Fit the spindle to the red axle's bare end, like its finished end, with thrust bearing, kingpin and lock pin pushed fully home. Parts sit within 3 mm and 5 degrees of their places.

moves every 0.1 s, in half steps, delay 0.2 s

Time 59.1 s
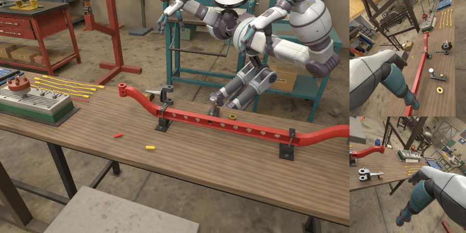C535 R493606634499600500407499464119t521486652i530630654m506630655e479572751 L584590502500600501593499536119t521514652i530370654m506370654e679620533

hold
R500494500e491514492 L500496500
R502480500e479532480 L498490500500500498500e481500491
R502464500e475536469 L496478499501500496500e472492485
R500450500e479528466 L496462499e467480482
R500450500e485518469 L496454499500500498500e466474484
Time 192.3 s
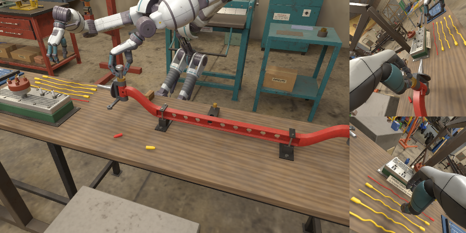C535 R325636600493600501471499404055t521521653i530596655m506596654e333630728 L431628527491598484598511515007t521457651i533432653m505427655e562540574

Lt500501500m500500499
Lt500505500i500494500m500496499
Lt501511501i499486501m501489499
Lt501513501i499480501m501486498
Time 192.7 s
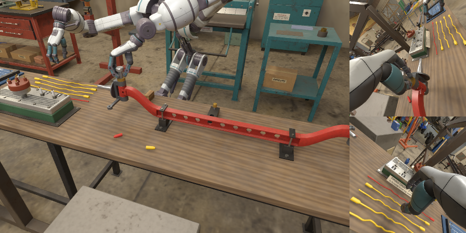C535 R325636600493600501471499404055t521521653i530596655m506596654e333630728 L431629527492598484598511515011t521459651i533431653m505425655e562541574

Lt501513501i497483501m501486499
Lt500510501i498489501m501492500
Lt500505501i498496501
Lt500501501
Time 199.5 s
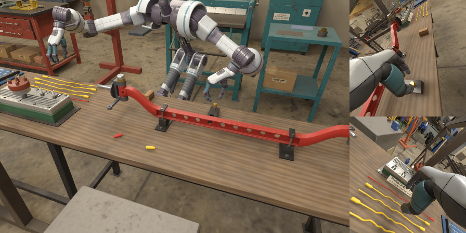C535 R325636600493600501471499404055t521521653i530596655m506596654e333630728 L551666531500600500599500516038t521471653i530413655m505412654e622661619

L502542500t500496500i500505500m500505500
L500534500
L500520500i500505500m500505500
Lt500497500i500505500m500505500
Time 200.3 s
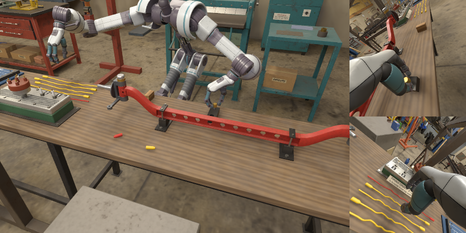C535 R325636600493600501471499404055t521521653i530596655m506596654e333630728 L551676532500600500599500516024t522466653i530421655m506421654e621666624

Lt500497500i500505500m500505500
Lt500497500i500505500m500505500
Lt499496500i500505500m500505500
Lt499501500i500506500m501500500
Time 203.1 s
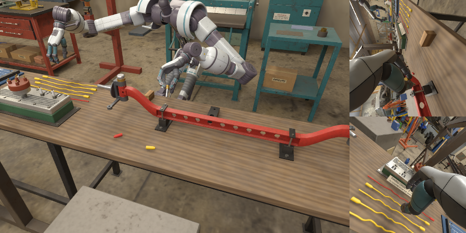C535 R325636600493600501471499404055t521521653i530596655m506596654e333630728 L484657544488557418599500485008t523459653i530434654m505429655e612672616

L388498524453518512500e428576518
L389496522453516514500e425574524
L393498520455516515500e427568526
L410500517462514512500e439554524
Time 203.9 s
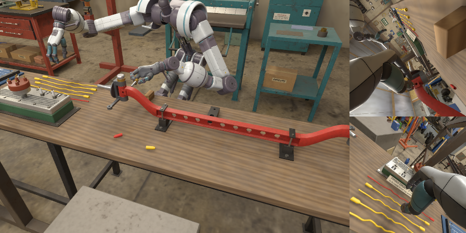C535 R325636600493600501471499404055t521521653i530596655m506596654e333630728 L444653551466502406594500466008t523459653i530434654m505429655e585698622

hold
hold
hold
hold
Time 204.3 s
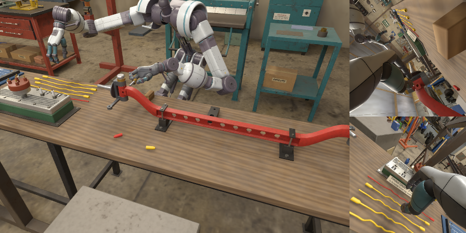C535 R325636600493600501471499404055t521521653i530596655m506596654e333630728 L443653551465500406594500465008t523459653i530434654m505429655e584698622

L500500498
Lt498485495i499506498m501511494
L500500498
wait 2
L497504491498500502500
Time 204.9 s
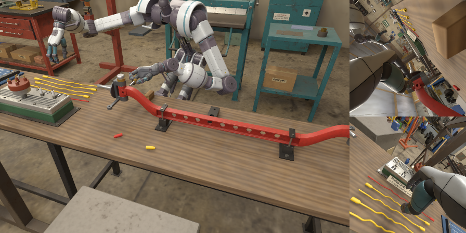C535 R325636600493600501471499404055t521521653i530596655m506596654e333630728 L443653551465500406594500465008t522459653i530434654m505429655e584698622

L495508483498502502500
L493510481498502502500
L493506481498502502500
L496504489
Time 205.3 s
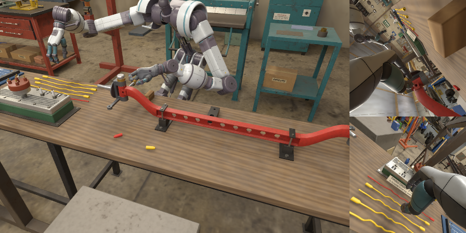C535 R325636600493600501471499404055t521521653i530596655m506596654e333630728 L443654549464499407593500464008t522459653i530434654m505429655e584698622

L499500496498500500500
hold
hold
L500500500
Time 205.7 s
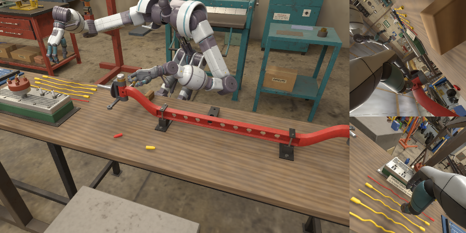C535 R325636600493600501471499404055t521521653i530596655m506596654e333630728 L442655547464497407593500464008t522459653i530434654m505429655e584697620

hold
L498500498
L497500495
L495500493500498500500t497486495m502512494
L495502493
L495502491
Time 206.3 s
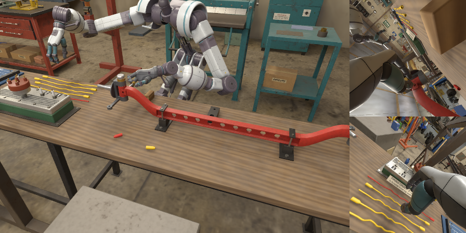C535 R325636600493600501471499404055t521521653i530596655m506596654e333630728 L441655546464497407593500464008t522459653i530434654m505429655e584697620

L497500491
L497498493
Li500504498
hold
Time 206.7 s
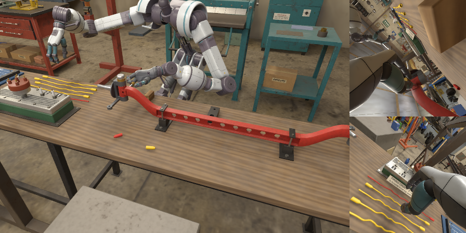C535 R325636600493600501471499404055t521521653i530596655m506596654e333630728 L441655545464497407593500464008t522460653i530435654m505429655e582698620

L499502494
hold
L499500496
L500500500
L500498502
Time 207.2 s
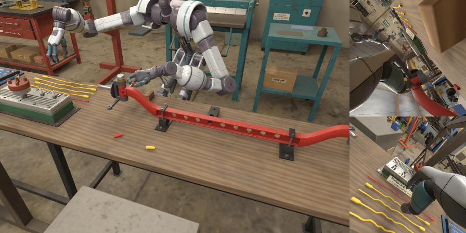C535 R325636600493600501471499404055t521521653i530596655m506596654e333630728 L441655545464497407593500464008t522460653i530435653m505429655e582698619

L499496504
hold
L499498504
hold
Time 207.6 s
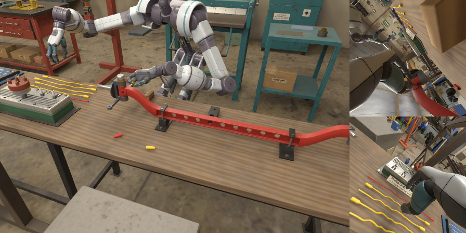C535 R325636600493600501471499404055t521521653i530596655m506596654e333630728 L441654545464497407593500464008t522460653i530435653m505429655e582698619

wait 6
L500500500498500500500
L500500500498500502500
L500500500498500502500
L500502500498500502500
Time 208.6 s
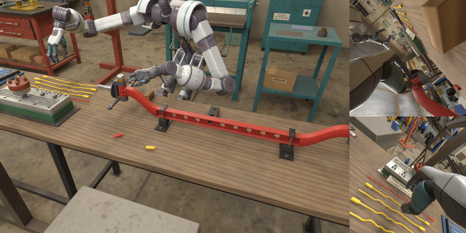C535 R325636600493600501471499404055t521521653i530596655m506596654e333630728 L441654546464497407593500464008t522460653i530435653m505429655e582698619

L498502500496500501500
hold
L499500496
L497500491498500500500
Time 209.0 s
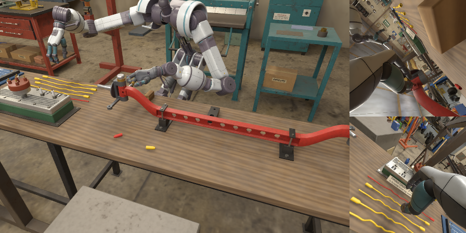C535 R325636600493600501471499404055t521521653i530596655m506596654e333630728 L440655546465495407593500464008t522460653i530435653m505429655e582698621

L496500487
L496500489
L497500491
hold
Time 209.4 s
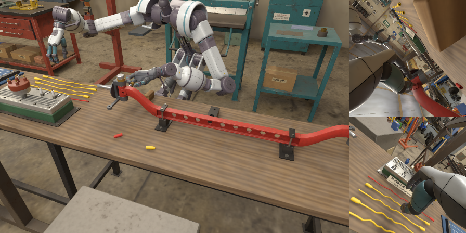C535 R325636600493600501471499404055t521521653i530596655m506596654e333630728 L440655544465494407593500464008t522460653i530435653m505429655e581698620

hold
hold
L496498487
L492498476
L489498470
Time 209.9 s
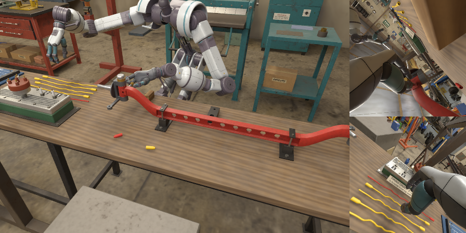C535 R325636600493600501471499404055t521521653i530596655m506596654e333630728 L440655544465494407593500465008t522460653i530435653m505429655e581698620

L489500470
L489500470
L489498470
L489500470
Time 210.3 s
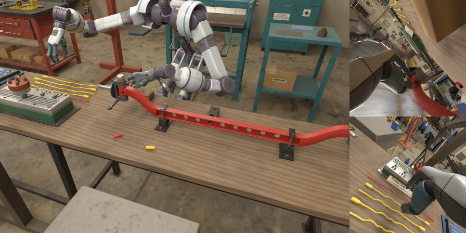C535 R325636600493600501471499404055t521521653i530596655m506596654e333630728 L438655539465494407594500465008t522460653i530435653m505429655e580697616

L489500472
L493498481e487500492
Lt499485496i499503499e492504499
L498498489t502484495i499507497m501507497
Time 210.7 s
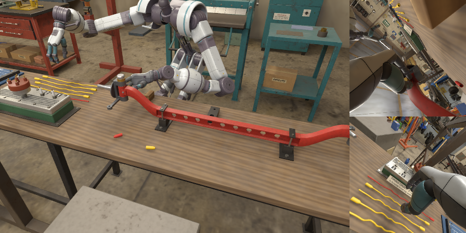C535 R325636600493600501471499404055t521521653i530596655m506596654e333630728 L436655534465494407594500465008t522460653i530435653m506429655e578696612

hold
L498498489t501488497i500505498m500506498
Lt500496499i500502499m500502499
Lt499501500i500499500m499500500
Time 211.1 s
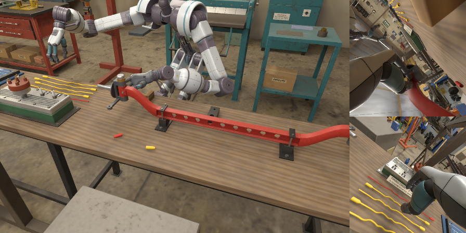C535 R325636600493600501471499404055t521521653i530596655m506596654e333630728 L436655534464494407593500464008t522460653i530435653m506429655e577696613

Lm500499500
Lt499501500i500498500
Lm500498501
Lt499502500i500495501m500495501
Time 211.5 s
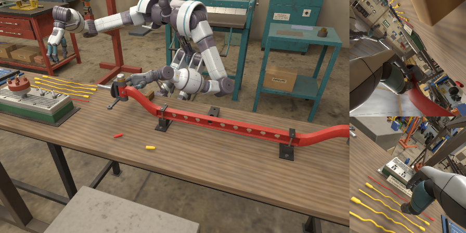C535 R325636600493600501471499404055t521521653i530596655m506596654e333630728 L436655534464494407593500464010t522462653i530435653m505429654e577696613

Lt499505500i500488502m501489501
Lt499506500i500482502m501487500
Lt500504500i499480503m501487501
Lt501500500i499480503
Lt500497500i499480504m500496501
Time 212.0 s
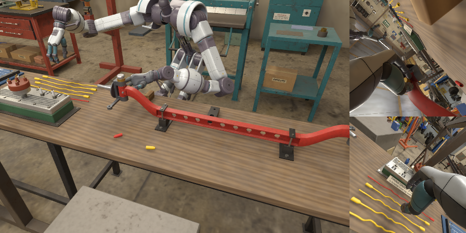C535 R326636600493600501471499404055t521521653i530596655m506596654e333630728 L436655534464494407593500464020t521467653i530431652m506422654e578696613

L494500497t500496500i500485504
L498502512t500493499i500493503m500501500
L505500529t501490498i501498502m500503499
L520496536t501489498i500507499m500504499
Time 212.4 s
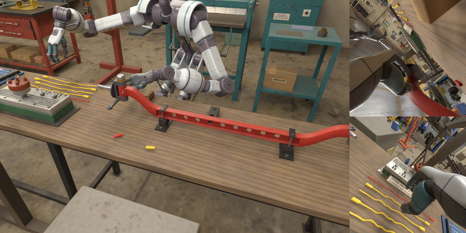C535 R326636600493600501471499404055t521521653i530596655m506596654e333630728 L437654533464494407593500464025t521466653i529425651m506417654e578696613

L534488528t500504501i501500500m499501500
L537486506i500497501
L530488489
L514492476
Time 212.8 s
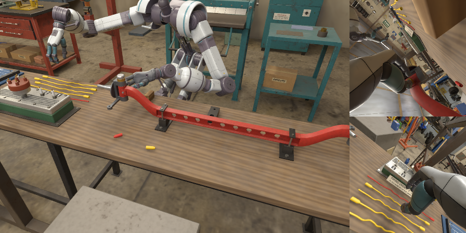C535 R325636600493600501471499404055t521521653i530596655m506596654e332630729 L440654539464494407593500464015t522457652i530423653m506420654e582696617

L500498478
L496498485
L498500488
L498500488i500498501
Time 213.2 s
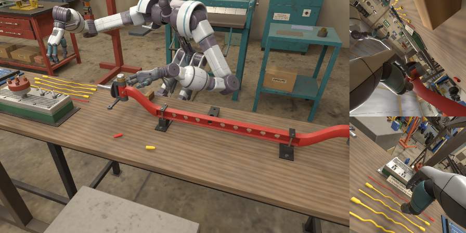C535 R325636600493600501471499404055t521521653i530596655m506596654e333630728 L444652537464494407593500464025t522465653i530420654m505419654e586693615

Li500497501
L499500492
L508498512
L518494536t500501500i500495501m500498501
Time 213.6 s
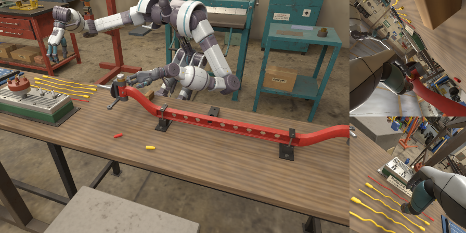C535 R325636600493600501471499404055t521521653i530596655m506596654e333630728 L444652537464494407593500464026t522465653i530420654m505419654e587692614

L534478563t500505500i500494500m500495501
L548460575t500508500i500492500m500491500
L556448576t500511500i500491500m500489500
L549452559t500510500i500491500m500490500
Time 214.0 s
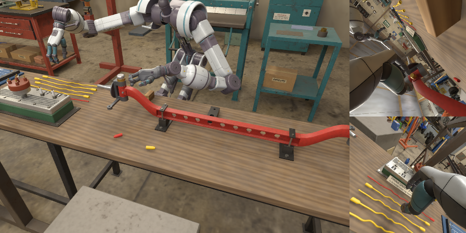C535 R325636600493600501471499404055t521521653i530596655m506596654e333630728 L448650543464494407593500464030t522467653i530415655m505417655e590693619

L527472531t500507500
hold
hold
hold
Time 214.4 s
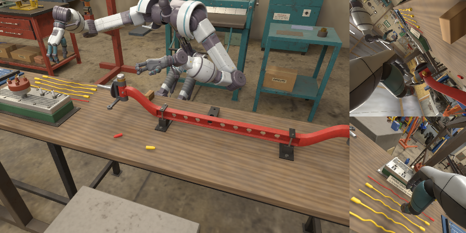C535 R325636600493600501471499404055t521521653i530596655m506596654e333630728 L457641555464494407593500464053t521478653i530405655m505405655e599689623

hold
hold
hold
hold
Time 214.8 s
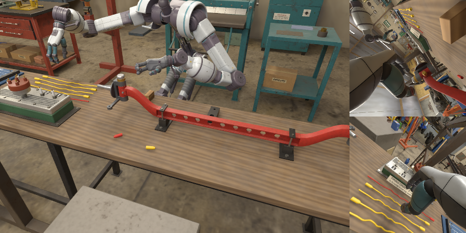C535 R325636600493600501471499404055t521521653i530596655m506596654e333630728 L457641555465494407593500464055t521479653i530404655m505404655e598690623

hold
hold
hold
hold
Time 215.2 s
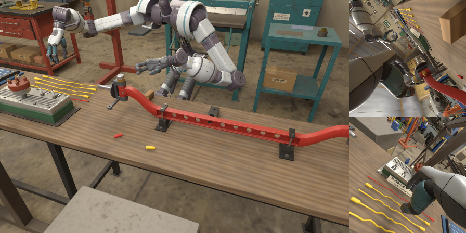C535 R325636600493600501471499404055t521521653i530596655m506596654e333630728 L457641555465494407593500464055t521479653i530404655m505404655e598690623

hold
hold
hold
hold
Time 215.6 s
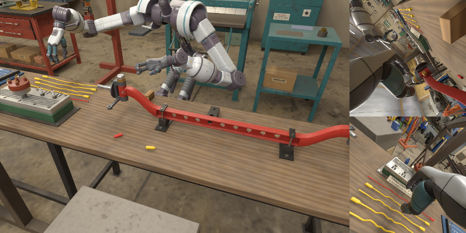C535 R325636600493600501471499404055t521521653i530596655m506596654e333630728 L457641555465494407593500464055t521479653i530404655m505404655e598690623

done
